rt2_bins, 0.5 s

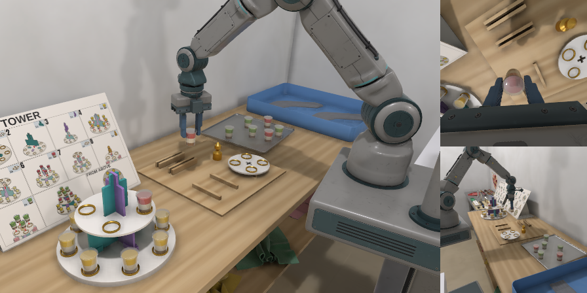R 586 62 173, 0 -1 -100, -55 -84 1, 37. Camera 30 962 630, 41 -81 -43, -88 -47 6

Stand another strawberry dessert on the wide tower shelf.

0 134 224 131 129 129 132 182
